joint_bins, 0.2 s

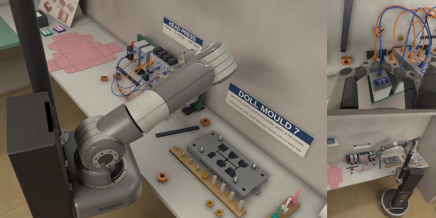R joints -3 61 54 97 -74 37 -32, 527 480 158, 11 39 -91, -32 89 34, 0, tips 0 -14 160, 30 127 155, 0 7 162, -30 127 155. Torso joints 867. Base. Camera -22 -604 1107, 30 69 -66, 94 -35 6

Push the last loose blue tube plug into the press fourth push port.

128 129 129 125 129 130 124 0 128 128 128 128 128 128 128 128 128 128 128 128 128 128 128 128
